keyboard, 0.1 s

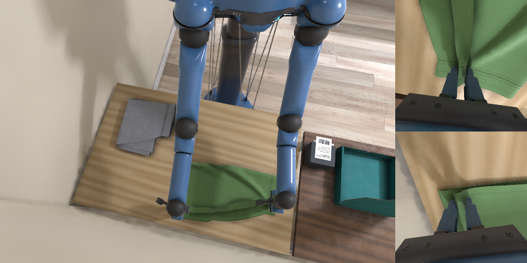R -103 1249 39, 0 100 0, 17 0 99, 20. L 332 1248 67, 0 100 0, 13 0 99, 18. Base. Camera 1280, -2 94 33, 100 2 0

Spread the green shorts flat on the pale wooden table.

R> z10 L> f1 z12
